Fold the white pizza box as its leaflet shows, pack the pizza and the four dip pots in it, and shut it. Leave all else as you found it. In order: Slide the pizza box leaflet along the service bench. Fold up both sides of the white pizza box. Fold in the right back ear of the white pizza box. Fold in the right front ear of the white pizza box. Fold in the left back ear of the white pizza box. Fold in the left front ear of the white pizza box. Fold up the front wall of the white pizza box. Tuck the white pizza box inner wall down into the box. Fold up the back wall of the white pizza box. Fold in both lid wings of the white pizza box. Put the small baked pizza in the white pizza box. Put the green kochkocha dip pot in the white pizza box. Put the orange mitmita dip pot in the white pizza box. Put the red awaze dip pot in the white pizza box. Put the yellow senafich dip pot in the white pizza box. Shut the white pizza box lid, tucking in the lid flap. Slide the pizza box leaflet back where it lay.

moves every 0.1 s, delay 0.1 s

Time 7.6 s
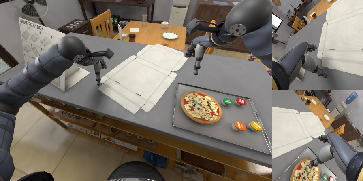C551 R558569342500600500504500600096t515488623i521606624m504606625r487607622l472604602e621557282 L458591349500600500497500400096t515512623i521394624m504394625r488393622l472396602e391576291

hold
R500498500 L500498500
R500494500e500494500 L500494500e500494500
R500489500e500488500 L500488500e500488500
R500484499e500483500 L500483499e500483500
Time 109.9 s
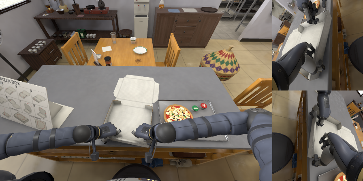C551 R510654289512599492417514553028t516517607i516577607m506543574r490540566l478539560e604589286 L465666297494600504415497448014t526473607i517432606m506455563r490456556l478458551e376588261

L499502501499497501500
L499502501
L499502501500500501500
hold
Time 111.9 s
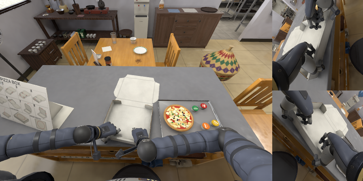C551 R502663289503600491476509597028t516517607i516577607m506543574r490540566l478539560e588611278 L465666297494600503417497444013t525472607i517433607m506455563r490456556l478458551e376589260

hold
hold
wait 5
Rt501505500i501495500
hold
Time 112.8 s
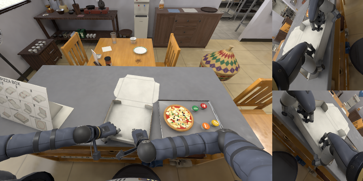C551 R502665289502600492475509597028t516517607i516577607m506543575r490540566l478539560e588612277 L465666297494600503417497444013t526472607i517433607m506455563r490456556l478458551e376589260

R500501500i501495500
R500502500t500503500i500495500 Lt499482492
Ri500495500
R500502500i500495500
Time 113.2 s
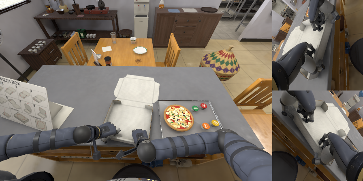C551 R502665289502600492475509597019t517522607i517570607m506543574r490540566l478539560e588612276 L465666297494600503417497444012t526472607i517433607m506455563r490456556l478458551e376589260

Rt500503500i500495500
Ri501495500
R500502499t501504500i501495500
Rt501504500i500500499
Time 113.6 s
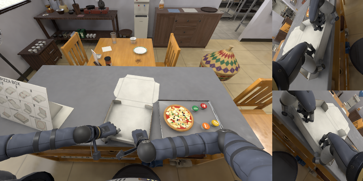C551 R502666289502600492475509597014t517525607i517566608m506543574r490540566l478539560e588612276 L465666297494600503417497444011t527471607i517434606m506455563r490456556l478458551e376589260

Ri500501500
R500503498t500502499i501496499
R500503499t500508496i502489496m500500497r500500498l501500498
R500503499t501515493i503483492r500500497
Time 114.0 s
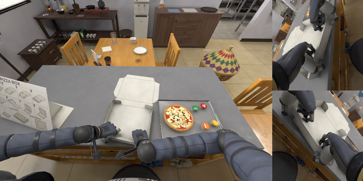C551 R502666289502600492475508597012t518528607i518566607m506544574r490540566l478539559e588612276 L465666297494600503417497444011t527471607i517434606m506455563r490456556l478458551e376589260

Rt501517492i503482491m500500497l501500497
R500504498t501518492i503481491m500500497r500500497
Rm500500497r500500497l501500498
R499505498m500500497l501501498
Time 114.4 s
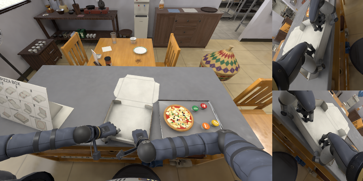C551 R502666290502600492476508597011t521527606i523564607m506544570r490540562l479539556e588612276 L465666297493600503417496444010t528470607i518436606m506455563r490456556l478458551e376589260

Rm500500497r500500497l500500498 Lt497482491i502513494
Rt498518492i494488494m500500497l500500498 Lt493484492i502510497
hold
Rt499518492m500500497r500501497l500501498 Lt493484491i502510496
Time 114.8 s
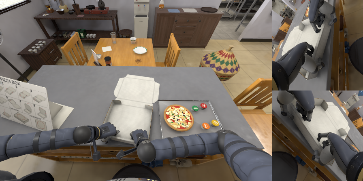C551 R502667289502600492477509597006t521530606i527558606m506544567r490540559l479540554e588613276 L464667297493600503417496444001t527466606i520443604m506455563r490456556l478458551e376589260

R498503499 Li501511494
R498503502500495500500i494487492m500500497l500501498 L501502499500497500500t492484489
R499502505500492500500e504493508 L500502498500494500500
R500502508500492499500t499517489m501501498r500501499l500501499e504491510 L500502497500493500500
